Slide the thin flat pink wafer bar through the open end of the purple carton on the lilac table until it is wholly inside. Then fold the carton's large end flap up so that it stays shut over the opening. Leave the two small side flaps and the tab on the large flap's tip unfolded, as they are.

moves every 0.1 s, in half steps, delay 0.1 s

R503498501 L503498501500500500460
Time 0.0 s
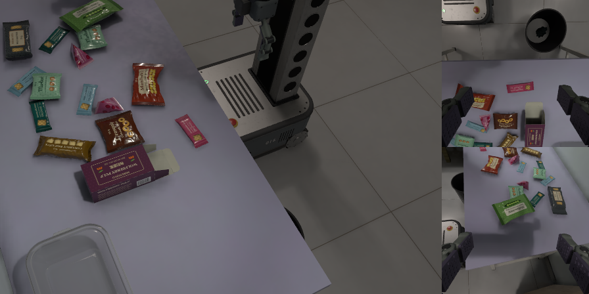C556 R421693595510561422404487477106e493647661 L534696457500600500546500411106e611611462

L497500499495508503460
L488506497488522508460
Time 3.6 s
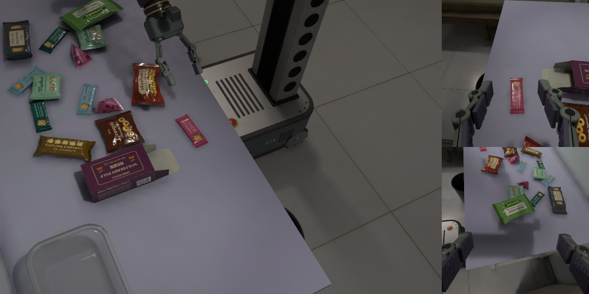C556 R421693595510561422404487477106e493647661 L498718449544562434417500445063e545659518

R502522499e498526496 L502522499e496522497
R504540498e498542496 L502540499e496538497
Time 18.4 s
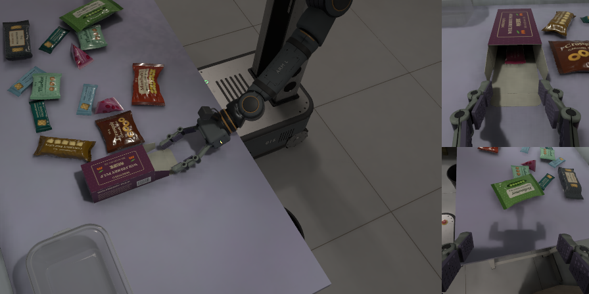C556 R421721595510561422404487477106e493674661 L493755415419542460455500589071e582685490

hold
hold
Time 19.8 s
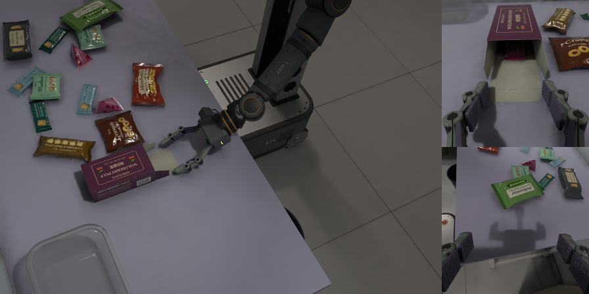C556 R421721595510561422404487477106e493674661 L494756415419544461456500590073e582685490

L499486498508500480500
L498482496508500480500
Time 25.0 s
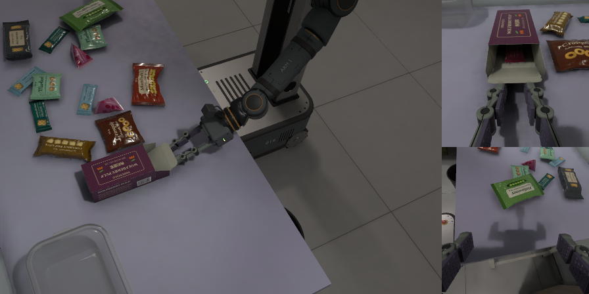C556 R421721595510561422404487477106e493674661 L495754416419542460456500590024e586685490

L482468491
L479472488
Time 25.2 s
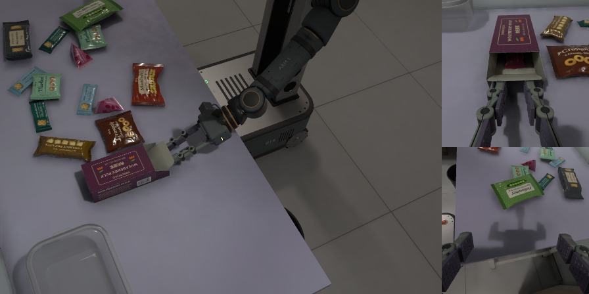C556 R421721595510561422404487477106e493674661 L493750415419542460456500590024e586684489

L476476487
L472478487
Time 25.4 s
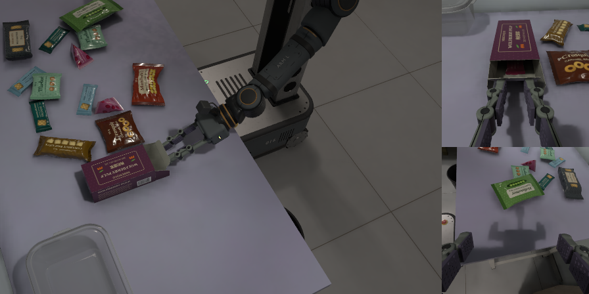C556 R421721595510561422404487477106e493674661 L491748413419542460456500590024e585684488

L472482487
L475488490
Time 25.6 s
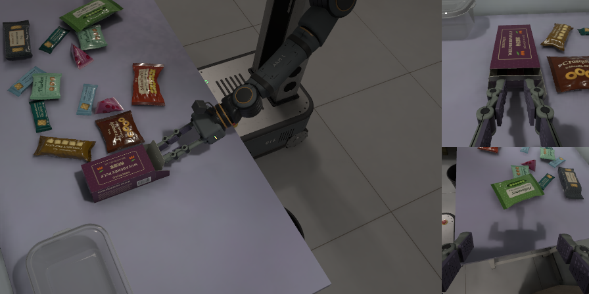C556 R421721595510561422404487477106e493674661 L489747413419542460456500590024e584684488

L480494492
L486500494
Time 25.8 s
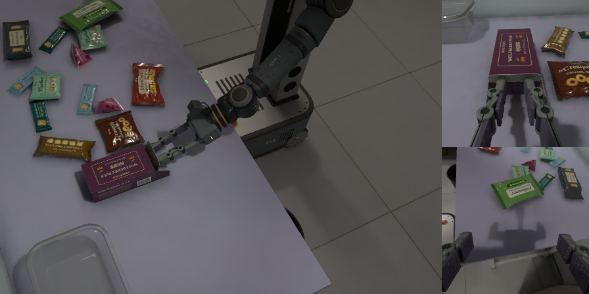C556 R421721595510561422404487477106e493674661 L487746412419542460456500590024e582683487

L490500494
L492502497
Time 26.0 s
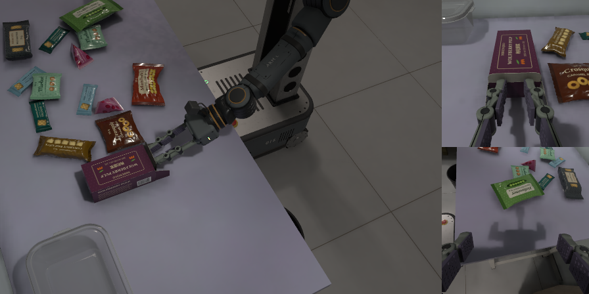C556 R421721595510561422404487477106e493674661 L485747411419542460456500590024e579683487

L492500497
L495502498
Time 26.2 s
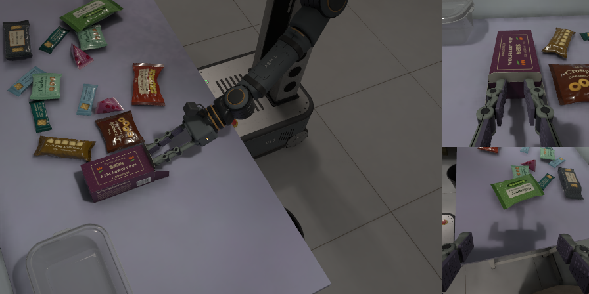C556 R421721595510561422404487477106e493674661 L485747410419542460456500590024e578683487

L497500499
L505500502
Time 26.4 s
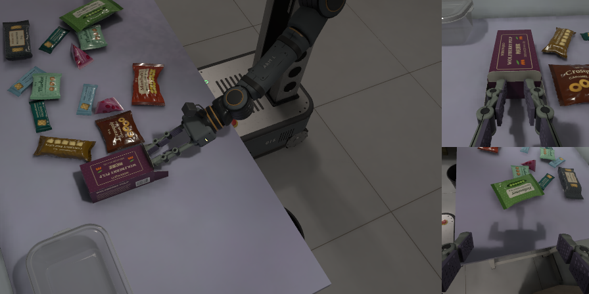C556 R421721595510561422404487477106e493674661 L484747410419542460456500590024e577683487

L528504513
L557510526500500500540
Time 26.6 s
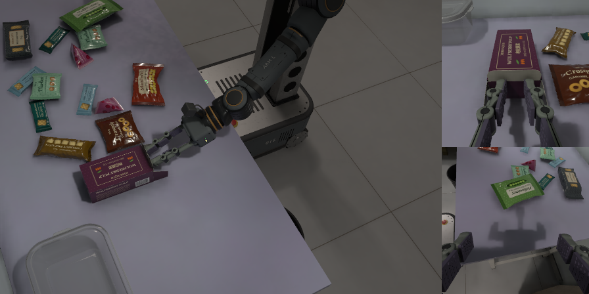C556 R421721595510561422404487477106e493674661 L484747410419542460456500590024e577683487

L561512530501500502540
L544506523501500502540
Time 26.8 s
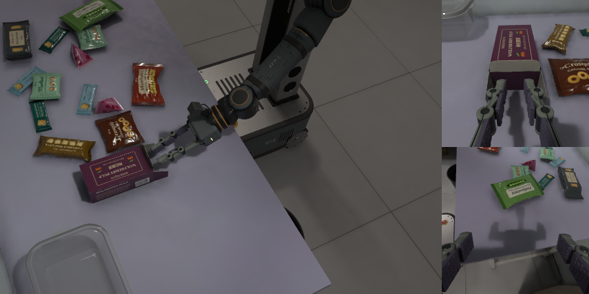C556 R421721595510561422404487477106e493674661 L490749413419542460456500590024e584684488

L518500509501500502540
L504498503500500500540
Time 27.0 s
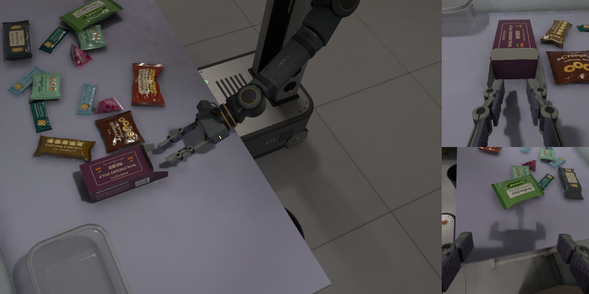C556 R421721595510561422404487477106e493674661 L493749415418542460456500590037e586684489

L500500500500500500540
L501500502500500500540
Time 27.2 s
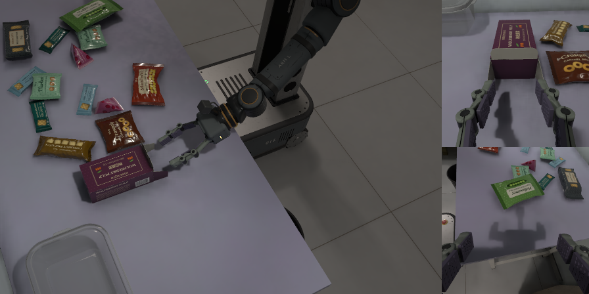C556 R421721595510561422404487477106e493674661 L493749414419542460456500590063e587684489

L503498501500500500530
hold
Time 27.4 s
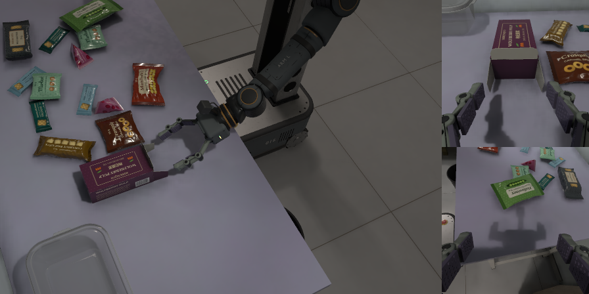C556 R421721595510561422404487477106e493674661 L492749414419542460456500590091e587684489

hold
hold
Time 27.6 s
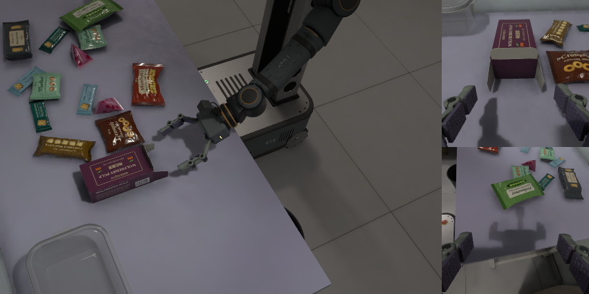C556 R421721595510561422404487477106e493674661 L493749415419542460456500590100e587684489

hold
L482514491
L465528483
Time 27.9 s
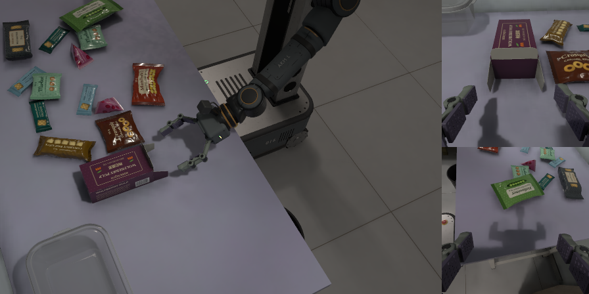C556 R421721595510561422404487477106e493674661 L493749414419542460456500590100e587684489

L460530481498500501500
L467524487
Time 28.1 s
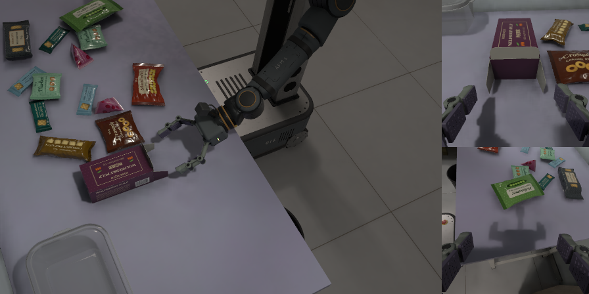C556 R421721595510561422404487477106e493674661 L490751413418542460456500590100e582684488

L483512493
hold
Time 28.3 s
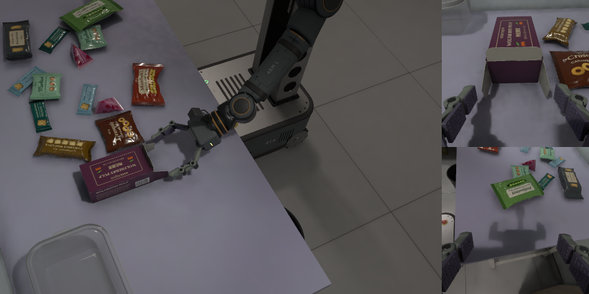C556 R421721595510561422404487477106e493674661 L487754412418542460456500590100e575684487

hold
L503496501500500500483
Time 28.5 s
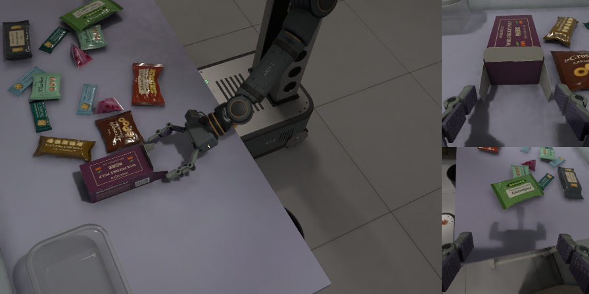C556 R421721595510561422404487477106e493674661 L486755411418542460456500590100e573683487

hold
hold
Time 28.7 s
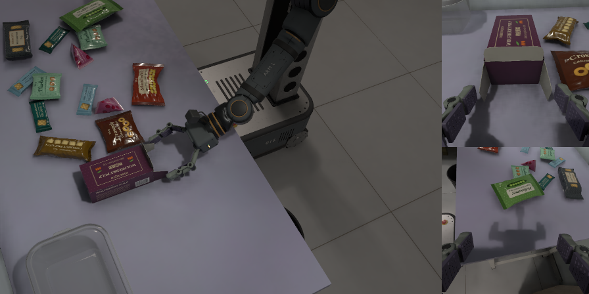C556 R421721595510561422404487477106e493674661 L486754411418542460456500590100e572683487

hold
hold
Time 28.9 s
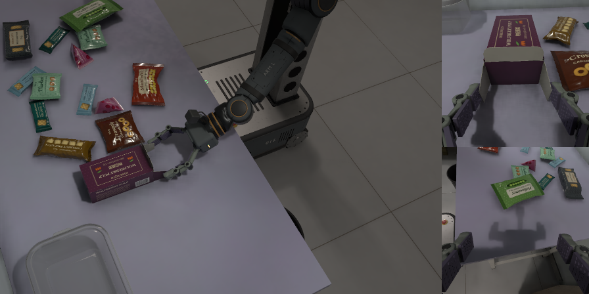C556 R421721595510561422404487477106e493674661 L486754411418542460456500590083e573683487

hold
hold
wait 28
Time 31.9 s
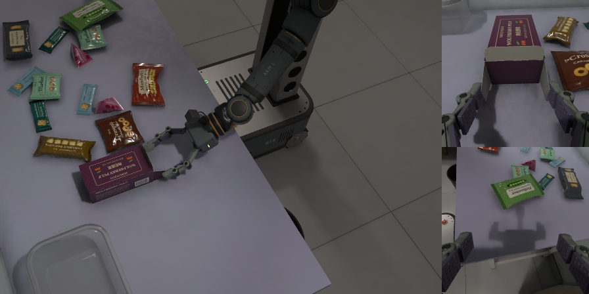C556 R421721595510561422404487477106e493674661 L486754411418542460456500590083e573683487

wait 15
L501498502500500500504
hold
hold
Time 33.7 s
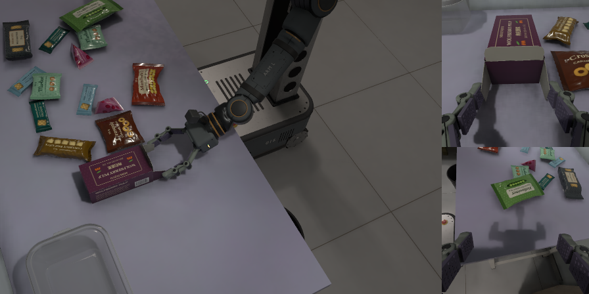C556 R421721595510561422404487477106e493674661 L486754411418542460456500590084e573683487

hold
hold
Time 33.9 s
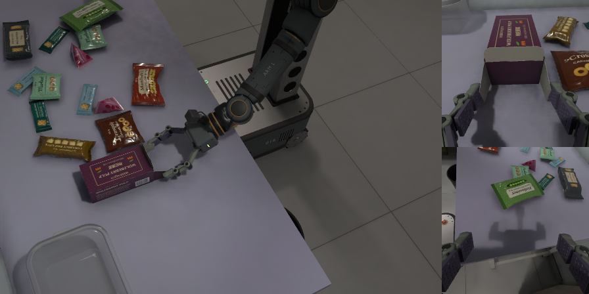C556 R421721595510561422404487477106e493674661 L486754411418542460456500590087e573683487

hold
L525490510501498497513
L545482520504498494500
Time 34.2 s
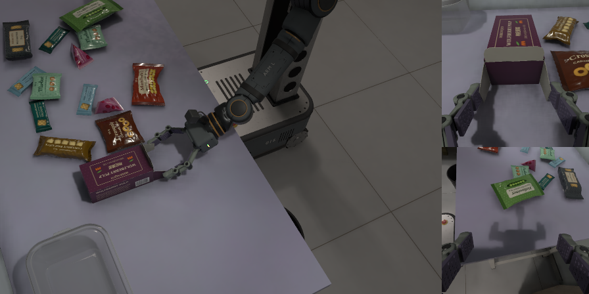C556 R421721595510561422404487477106e493674661 L486754411419542460456500590087e573683487

L566472531505500491500
L567464532505500491500
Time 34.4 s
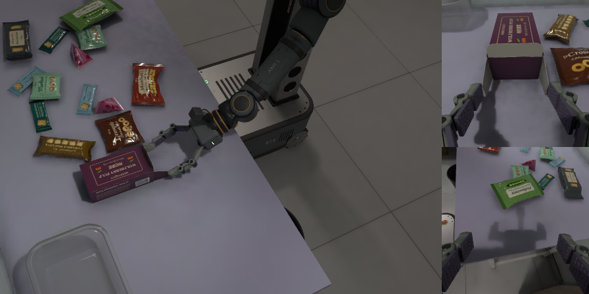C556 R421721595510561422404487477106e493674661 L490753413420544460455500589089e578684488

L559460530505500491500
L544460523505500491500
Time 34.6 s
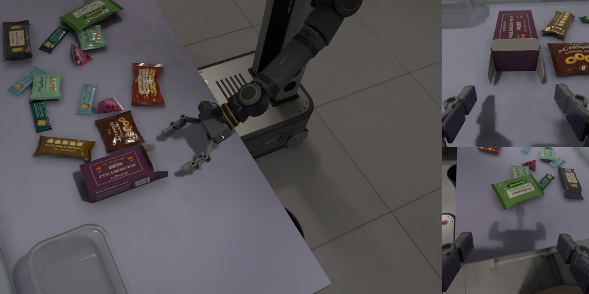C556 R421721595510561422404487477106e493674661 L496750416421547460455500589100e588684489

L527468516505500493500
L516478510
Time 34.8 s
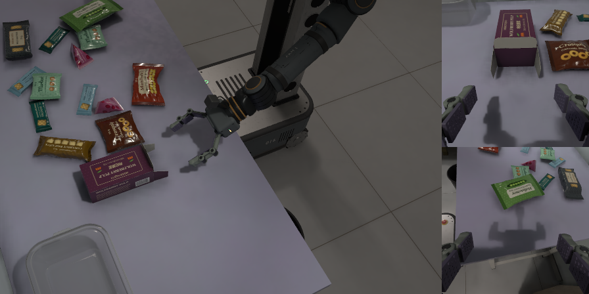C556 R421721595510561422404487477106e493674661 L500746418423550461455500589100e598681488

hold
hold
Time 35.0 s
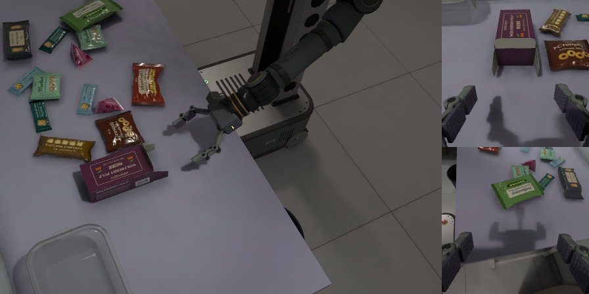C556 R421721595510561422404487477106e493674661 L501746418423551462455500589100e599680488

hold
hold
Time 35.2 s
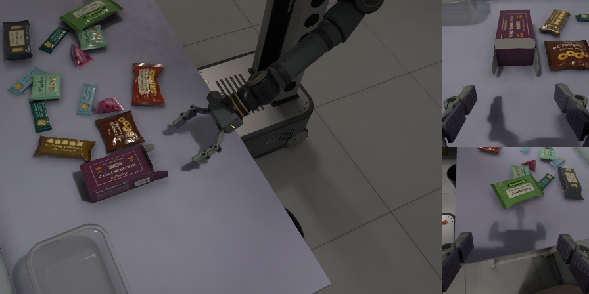C556 R421721595510561422404487477106e493674661 L501745419423551462455500589100e600680488

hold
hold
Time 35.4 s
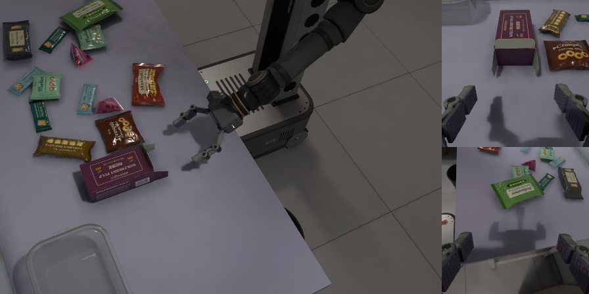C556 R421721595510561422404487477106e493674661 L501745419423551462455500589100e600680488

hold
hold
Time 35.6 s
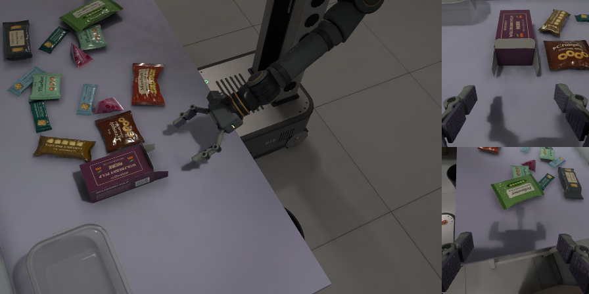C556 R421721595510561422404487477106e493674661 L501745419423551462455500589100e600680488

hold
hold
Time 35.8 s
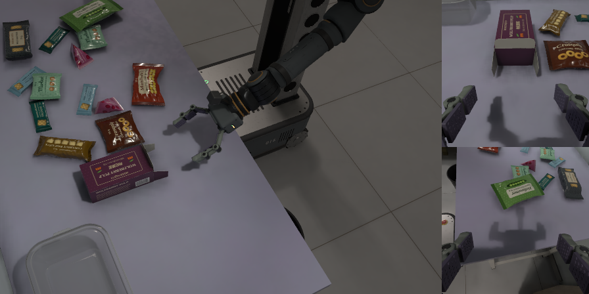C556 R421721595510561422404487477106e493674661 L501745419423551462455500589100e600680488

done
